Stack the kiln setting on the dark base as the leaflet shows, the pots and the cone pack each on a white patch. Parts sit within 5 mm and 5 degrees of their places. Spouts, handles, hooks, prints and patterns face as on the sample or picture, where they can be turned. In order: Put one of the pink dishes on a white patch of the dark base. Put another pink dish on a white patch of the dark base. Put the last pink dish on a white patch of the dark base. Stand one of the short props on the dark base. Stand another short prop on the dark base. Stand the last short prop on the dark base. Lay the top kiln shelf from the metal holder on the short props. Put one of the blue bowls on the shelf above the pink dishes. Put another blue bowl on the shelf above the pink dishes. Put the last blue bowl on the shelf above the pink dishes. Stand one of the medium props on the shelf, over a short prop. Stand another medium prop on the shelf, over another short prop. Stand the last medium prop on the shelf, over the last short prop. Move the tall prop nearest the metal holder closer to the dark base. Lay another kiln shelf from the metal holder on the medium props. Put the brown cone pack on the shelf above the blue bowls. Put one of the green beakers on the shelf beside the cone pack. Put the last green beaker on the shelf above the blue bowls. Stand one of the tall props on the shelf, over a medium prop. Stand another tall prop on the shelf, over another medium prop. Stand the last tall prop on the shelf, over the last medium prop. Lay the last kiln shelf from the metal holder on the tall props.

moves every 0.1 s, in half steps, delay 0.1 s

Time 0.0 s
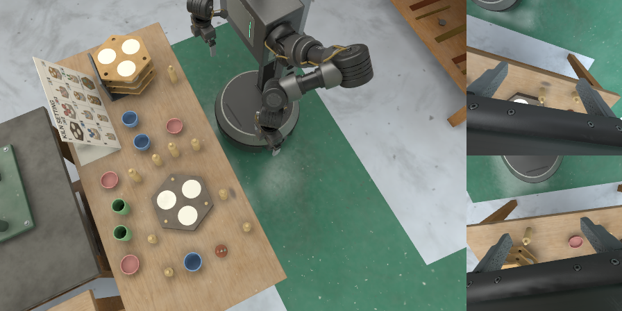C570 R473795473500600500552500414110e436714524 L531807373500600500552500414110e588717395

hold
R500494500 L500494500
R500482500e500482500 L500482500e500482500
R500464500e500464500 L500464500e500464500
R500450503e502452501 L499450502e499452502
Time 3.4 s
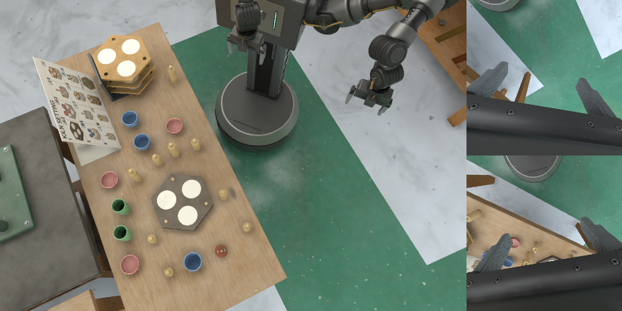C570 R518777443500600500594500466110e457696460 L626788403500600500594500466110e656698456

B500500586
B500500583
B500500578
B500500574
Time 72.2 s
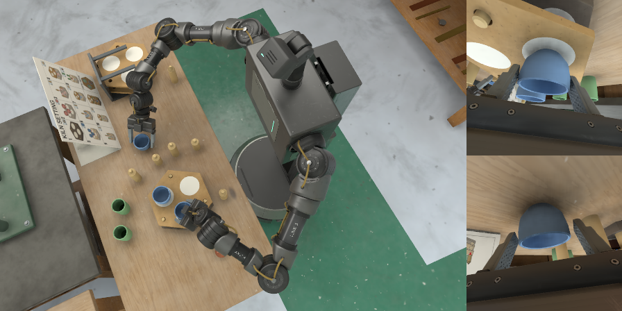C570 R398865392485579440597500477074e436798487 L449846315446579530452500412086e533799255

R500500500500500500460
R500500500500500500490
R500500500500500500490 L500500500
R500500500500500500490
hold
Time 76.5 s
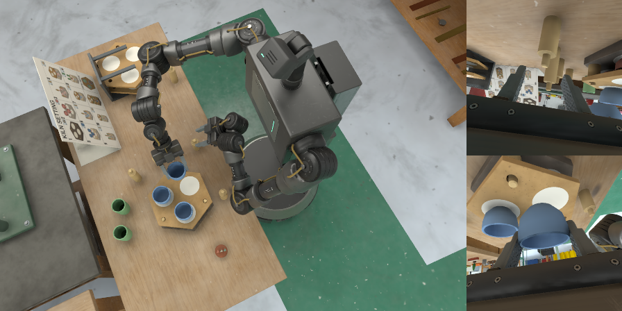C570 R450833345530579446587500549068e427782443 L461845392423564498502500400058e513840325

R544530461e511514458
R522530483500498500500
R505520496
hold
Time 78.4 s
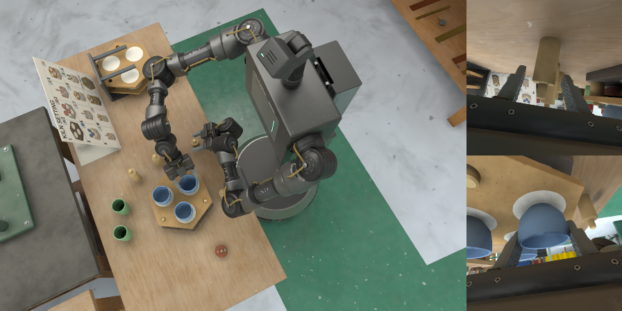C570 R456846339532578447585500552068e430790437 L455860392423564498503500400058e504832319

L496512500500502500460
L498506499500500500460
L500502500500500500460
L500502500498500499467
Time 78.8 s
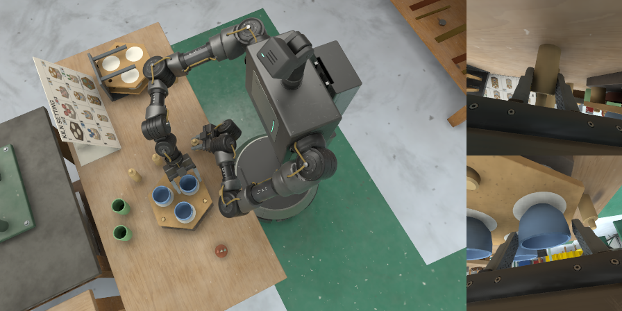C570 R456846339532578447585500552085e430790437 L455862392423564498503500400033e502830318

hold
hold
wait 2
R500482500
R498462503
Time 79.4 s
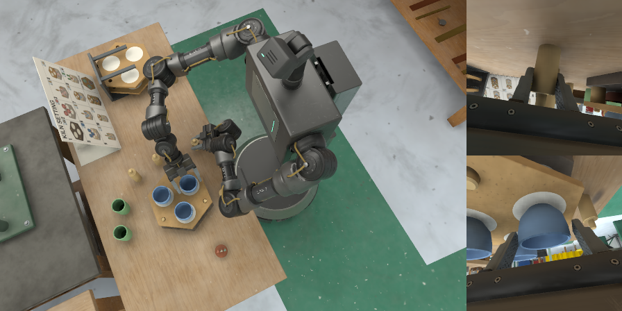C570 R456846339532578447585500552085e430790437 L455862392423564498502500400033e502830318

R490440522502502501500
R482430543502506501500
R470438571502514501500
R462456592503522499500
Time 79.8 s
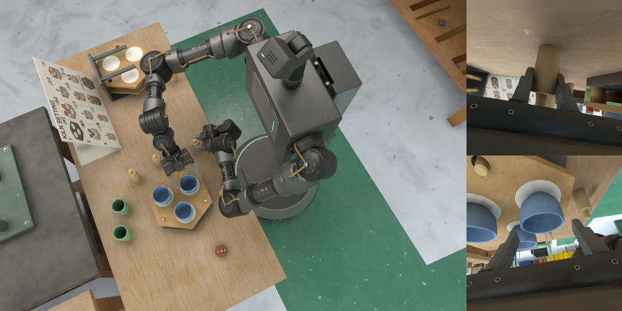C570 R454834345530579447587500549085e427783445 L455862392423564498502500400033e502830318

R454476605503528499500
R452486609503530499500
R453494607504530500500e505486614
R454496605505528499500 L500498500501500498500
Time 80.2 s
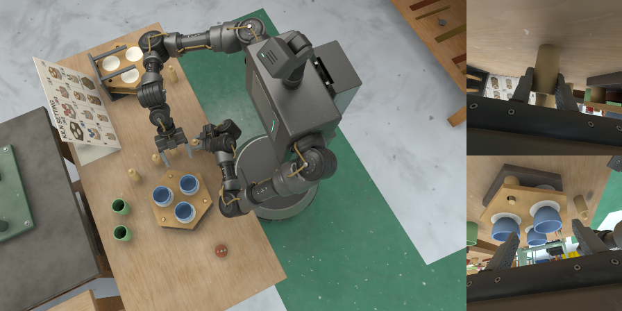C570 R445829366519580443595499531085e426781468 L455862392423564498502500400033e503831318

R453494607505528499500 L502482501
R453494607504528500500 L499462502
R454492610504530500500 L500444500500502500500
R457494609504530500500 L498438499500506500500
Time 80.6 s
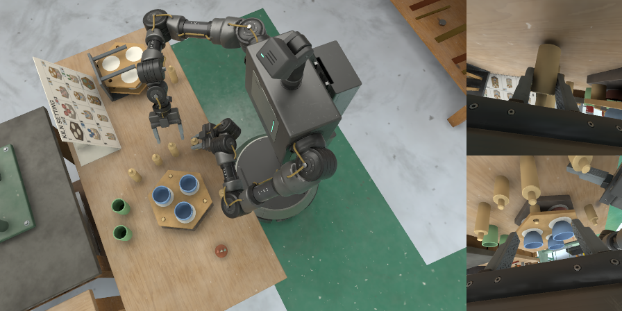C570 R435828388508582443599499512085e431778490 L454858392424565499502500400033e507835320

R458494610504530500500 L488454509500518500500
R458494610504530500500 L473474526501530503500
R462494612504530500500 L464488537501538503500
R464494613503530499500e562476592 L461490542500542500500
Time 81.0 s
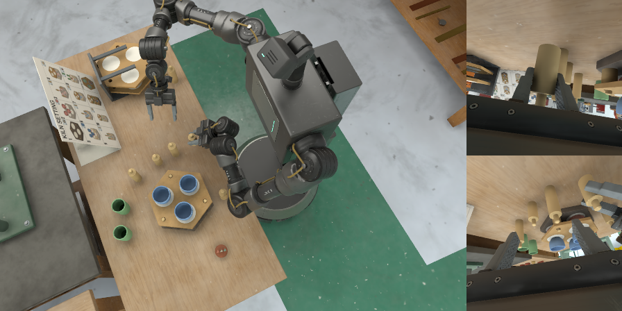C570 R427826410495583445599499490085e441775510 L451849395424564510487500401033e508836320

R468494613504528500500e562470583 L459490543500542500500
R472492614504528500500 L451484543500542500500e478486513
R477492614504530500500 L439478536502540501500
R478494617504530500500 L433472528501540498500
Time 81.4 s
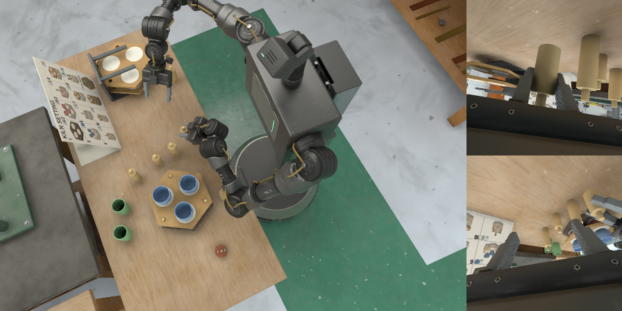C570 R420825434485585449595499470085e455769527 L441847403430564531459500409033e505834322

R479494618504530500500 L420458509500534500500
R483494615503528499500 L415446487500524500500
R489494610503524499500 L417442456e447436476
R491494602503518499500 L426444429
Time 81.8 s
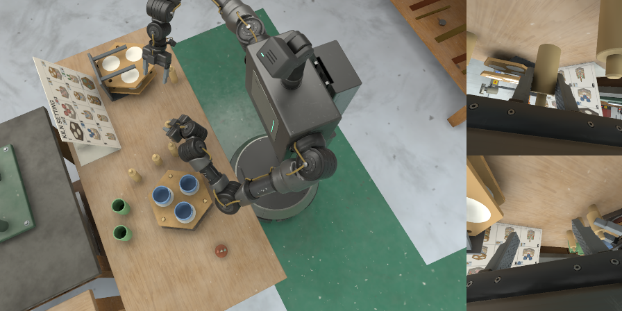C570 R416824457475586455587500451085e471764539 L425838404438565545441500419033e494823322

R494494578503510499500 L438448408500494500500
R496496554 L449452398500488500500
R498498527 L460458391500484500500
L468464388500482500500
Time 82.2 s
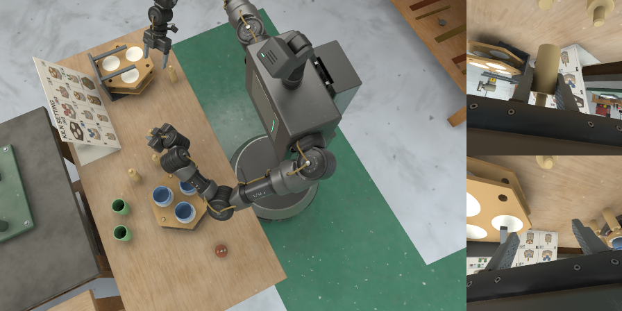C570 R415823472473586458584500446085e479762543 L413828386436565542445501416033e491814312

L476468384500482500500
L482474380500482500500e512468424
L493480378500482500500e521466413
L501484380500484500500e527468414
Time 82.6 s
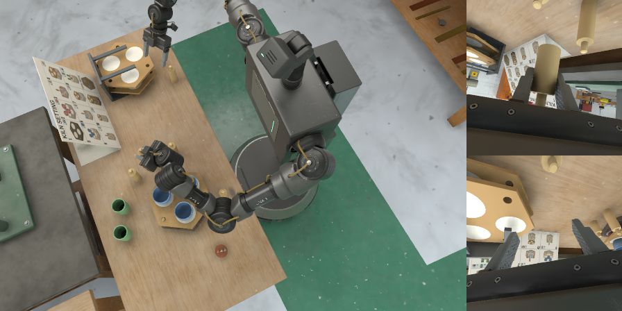C570 R415823473473587458584500446085e479762543 L409822362432564534456501410033e493808297

L511492379500486500500e538472411
R500498500500502500500 L520498379500486500500e549480413
R500498500 L530506383500486500500
L536512387500486500500
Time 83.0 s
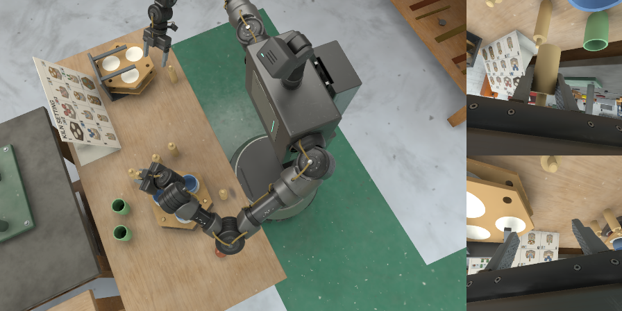C570 R415823473472587458584500445085e479762543 L411821338429565527465501406033e503804280

L543520391500488500500
L550526395500488500500
L556542405500490500500
L556554421500492500500
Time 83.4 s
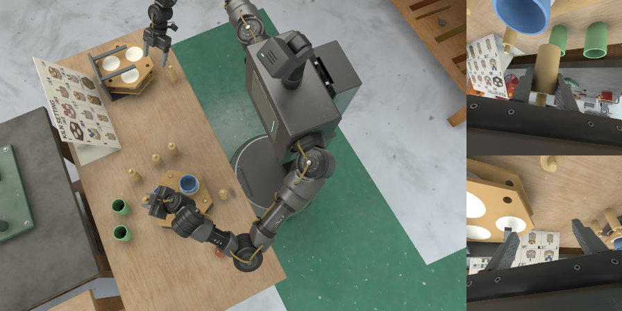C570 R415823473472587458584500445085e479762543 L420825316426564521474501404033e519808268

L537558452
L515550483
L502532501
hold
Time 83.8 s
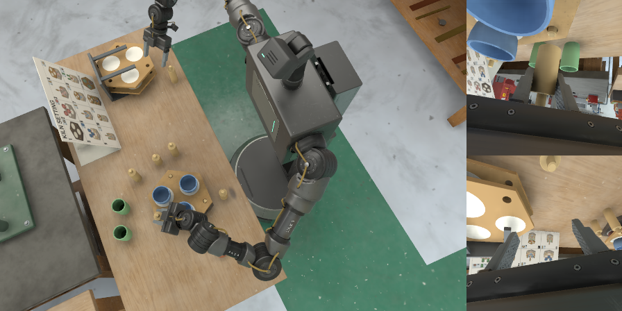C570 R415823472472587458583500445085e479762543 L427836307426565519476501403033e529814266

hold
hold
hold
hold
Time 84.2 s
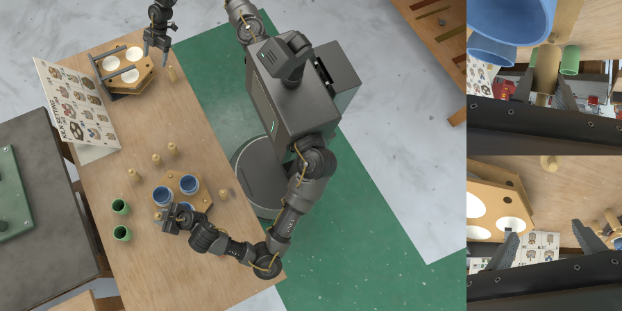C570 R415823472472587458583500445085e479762543 L427837308426565519476501403033e529814266

L497506501
L497512501497500501500
L500522500
L502524501
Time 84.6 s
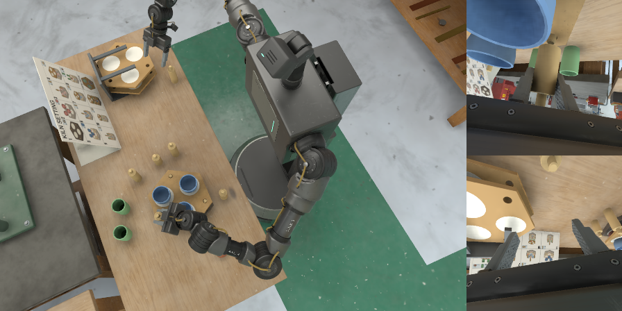C570 R415823473472587458583500445085e479762543 L426839308426565518476500403033e529816266

L502524501
L500516500
L500510500
hold
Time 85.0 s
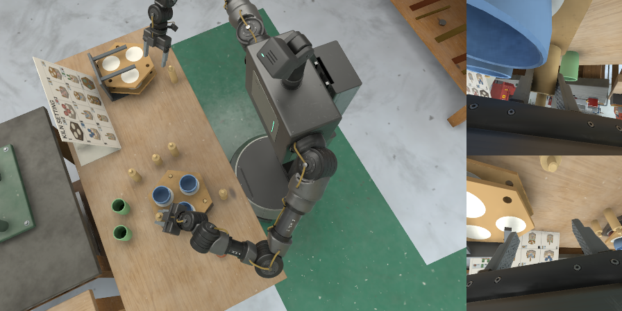C570 R415823472472587458583500445085e479762543 L426843308426565518476500403033e531818267

hold
L501502498500500500514
hold
hold
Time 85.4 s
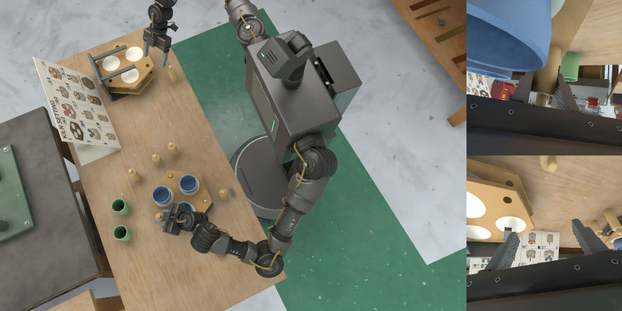C570 R415823473472587458583500445085e479762543 L426843308425564518476500403035e531818267

L500500500
R502500497500500500473 L500496500
R500504484500498500500 L500482500
R499508467500496500500 L500464500
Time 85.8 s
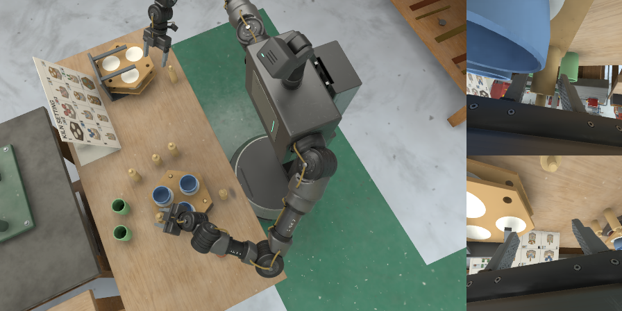C570 R415823472472587458584500445081e479762543 L426843308426564518476500403047e531817267

R499514439499488502500 L500434500500504500500
R500520414497480501500 L501412503500510500511
R501524396496472500500 L504394505500518500500e464424470
R500526389495468501500 L516392509500526500500e474406461
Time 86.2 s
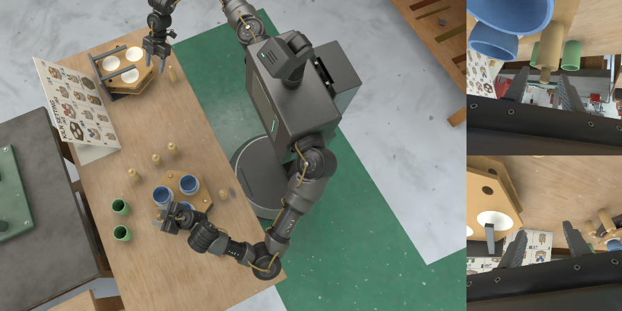C570 R415826458476586455589500454058e467767536 L427829308426564521472499404047e525807263

R501526387495468501500 L547416518501532498500e508412451
R503524385495468501500 L579450531501534498500e541436450
R504524386496468500500e426528429 L599500537501534498500
R504524386495468501500 L604536540500532500500
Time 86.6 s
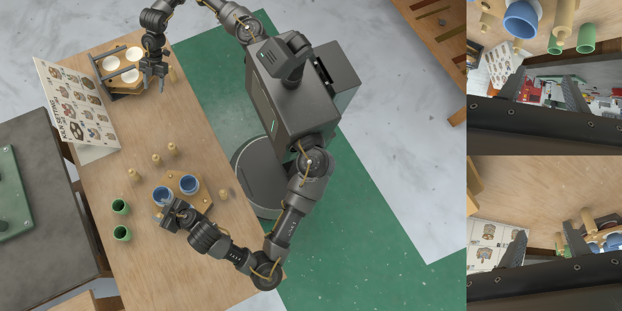C570 R415831435487584447597499475058e452773523 L437814313432564536453499412058e530795254

R501526387495468501500 L602558539500532500500
R501526387495468501500 L600560538502534501500
R501526387495468501500 L602562539503534499500
R503524388495468501500 L602562539501534498500
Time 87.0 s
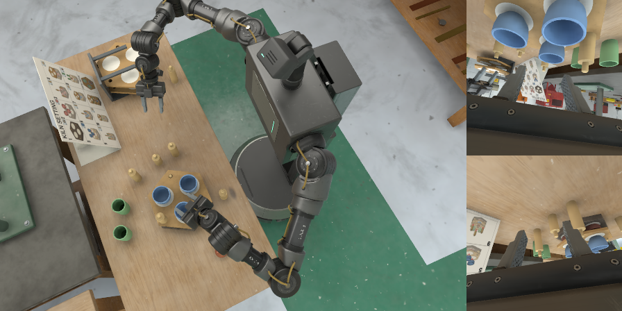C570 R416837412500582443600499498058e439780506 L458825320442564550434499425058e546801251

R503524388495468501500 L603562538501532498500
R500524389495470501500e458516394 L601562537500532500500
R501524396496474500500 L595558535502528501500
R500522405496478500500 L586552532502524501500
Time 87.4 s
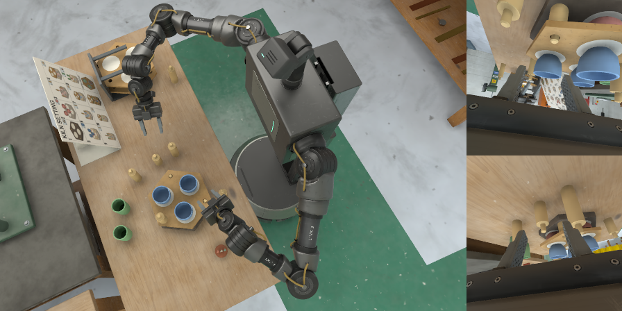C570 R416842390512580441598500520058e431784484 L478838328454564562419499441058e561804251

R500518428497486501500 L567540523501514498500
R501512452 L545526515
R499506478 L523514509500502500500
hold
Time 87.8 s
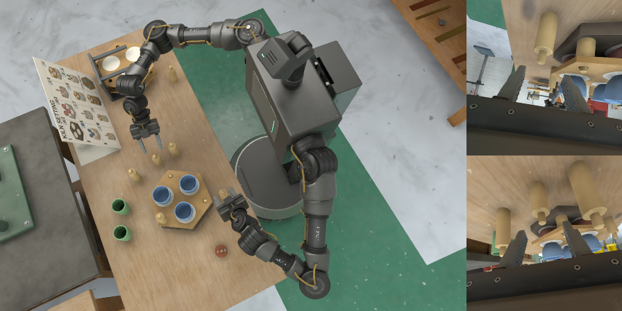C570 R416845376517579441596500529058e428786473 L491845332460564566415500448058e569806251

hold
R500500500
L500500500
hold
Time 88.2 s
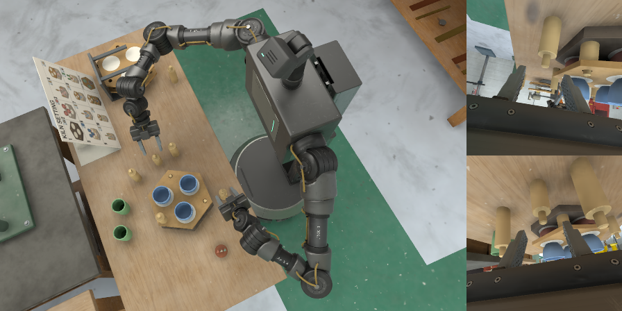C570 R416846376517579441596500528058e428786473 L491845332460564566414500448058e569806251

hold
R501510498
R501524494
R503542490
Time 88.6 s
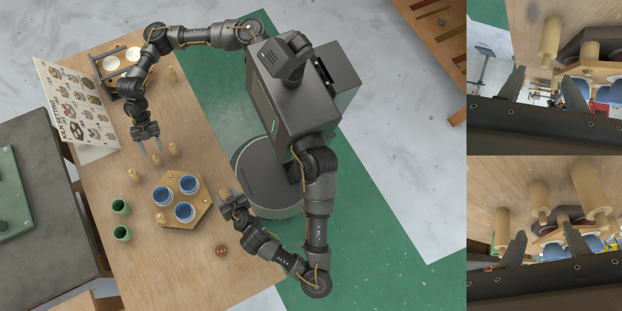C570 R416848375517579441596500528058e429787472 L491845332460564566414500448058e569806251

R504556486
R505560484
R504554486
R503540490500502500500
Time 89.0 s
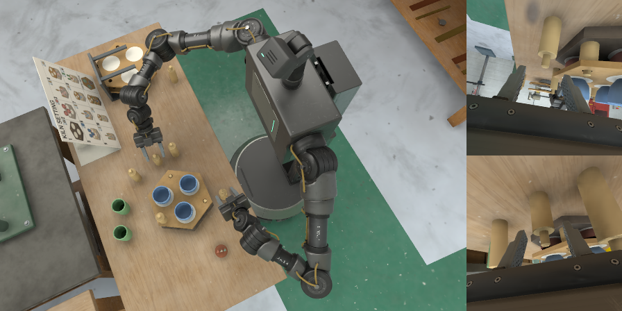C570 R417859372517579441596500528058e430793469 L491845332460564566414500448058e569806251

R504526493500502500460
R502514497500500500460
R500506500500500500460
hold
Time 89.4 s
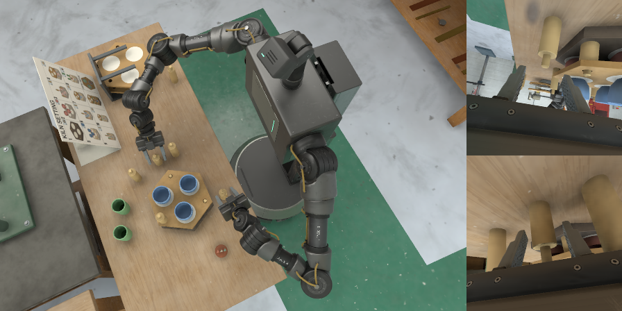C570 R417863371517579441596500528042e431796467 L491845332460564566414500448058e569806251

R500500500500500500460
R500500500500500500490
R500500500500500500490
R500500500500500500490
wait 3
R500486500
R500466500
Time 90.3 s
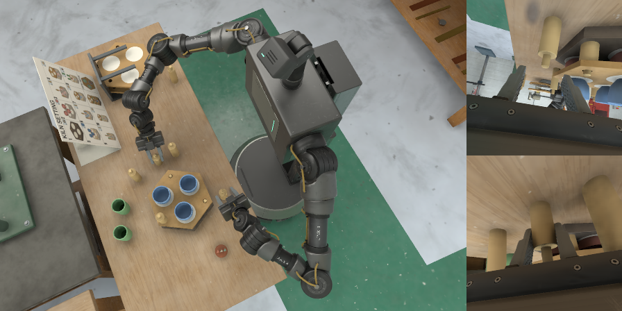C570 R417863371517579441596500528033e430795467 L491845332460564566414500448058e569806251

R502438497
R508416491e486456504
R519402476e483448493
R532404461e484450479
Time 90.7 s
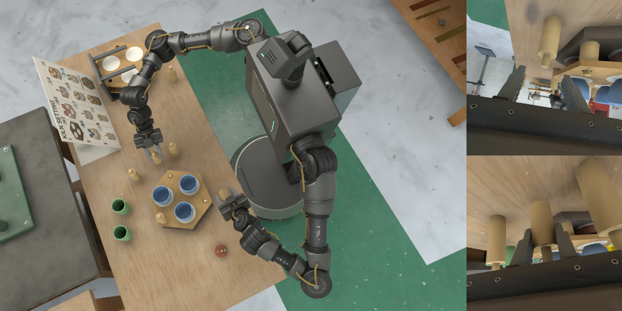C570 R418849370517579441596500527033e428788468 L491845332460564566414500448058e569806251

R549420441
R559442428
R565464422
R558484430
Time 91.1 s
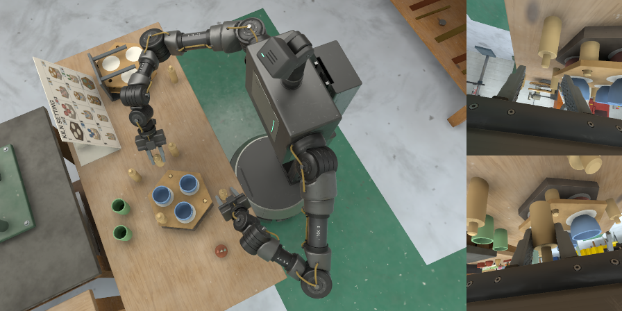C570 R428835358517579441596500528033e426782457 L491845332460564566414500448058e569806251

R539506453
R519520476
R506520494
hold
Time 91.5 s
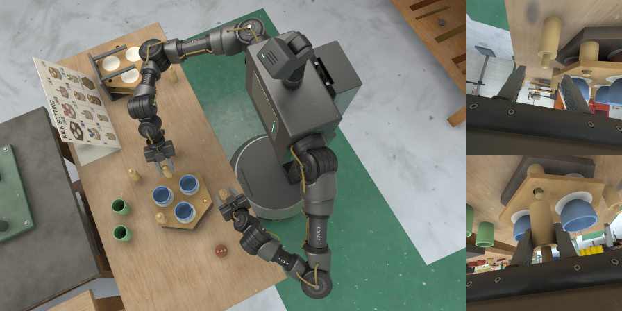C570 R435836349517579441596500528033e427785451 L491845332460564566414500448058e569806251

hold
hold
R502506501 L498510503
R501514503 L495524509
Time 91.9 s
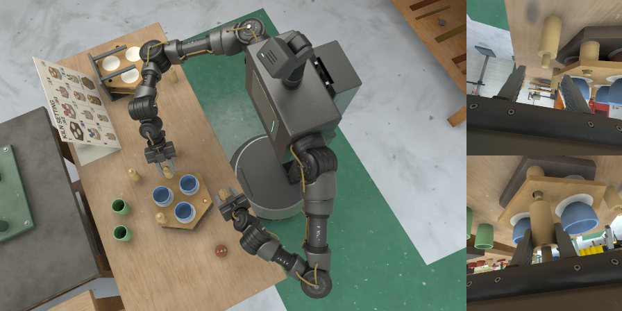C570 R435837349517579441596500528033e427785451 L491845332460564566414500448058e568806251

R500524504 L492542514
R499526502 L492554518
R500526500 L491558520499500497500
R500520500500498500514 L491554520
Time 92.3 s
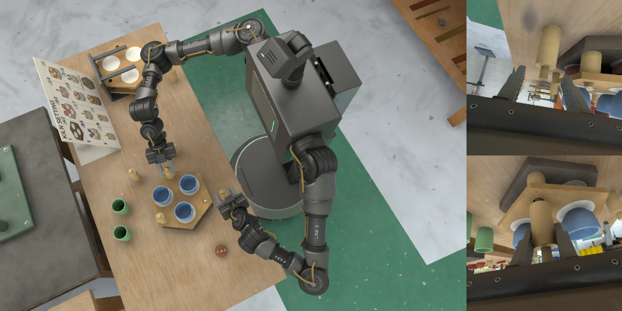C570 R435842350517579441596500528033e428788452 L489854335460564566414500449058e567813255

L492540514
L495526509499500502460
L498512503499500502460
R502498501 L499506502500500500460
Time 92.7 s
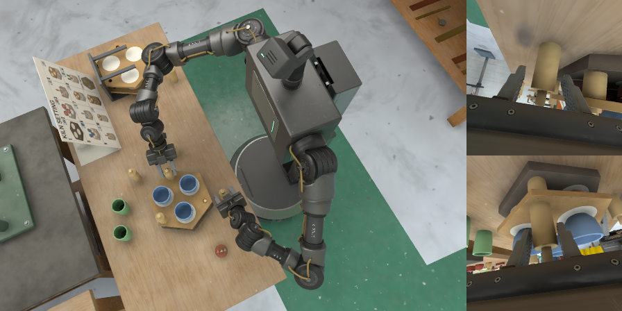C570 R435844350518579441596500529047e428789452 L488862338461564566414500449058e567818258

L499502502500498500460
L500500500500500500462
L500500500500500500500
hold
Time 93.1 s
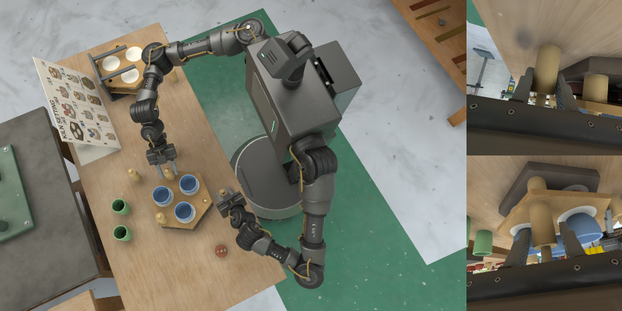C570 R435843350518579441596500529047e428789452 L488862338461564566414500448033e567818258

hold
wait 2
R500482500 L500488500
R500462500 L500472500
R500432500 L498448499
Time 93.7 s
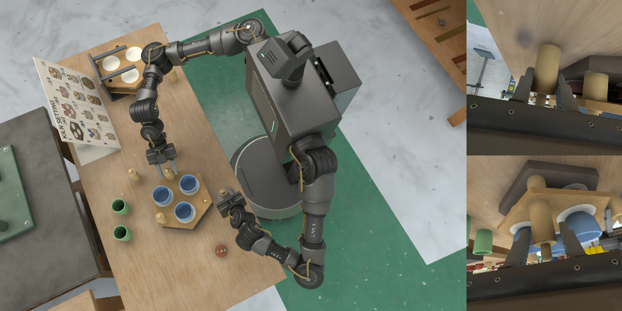C570 R435840350518579441596500529047e427787452 L487860338460564565415500448033e566817258

R501408503500500500511 L497428498
R500390507e486428504 L485412494
R499388518e488426512 L474404489
R497404545500500500500e491434539 L455414478
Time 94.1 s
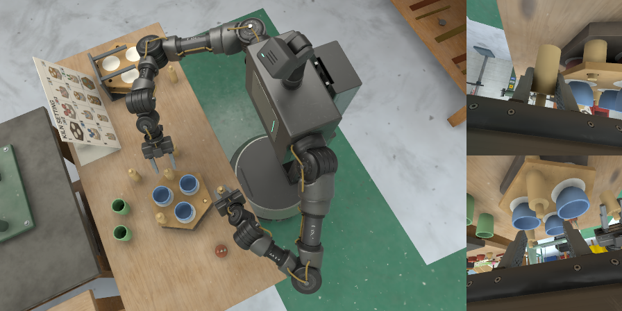C570 R435820351517579441596500528058e425774452 L485844336460564565415500448033e559809253

R496428574e495456567 L439430469
R496464602 L430454466
R494498613 L435478469
R493520619 L457504479
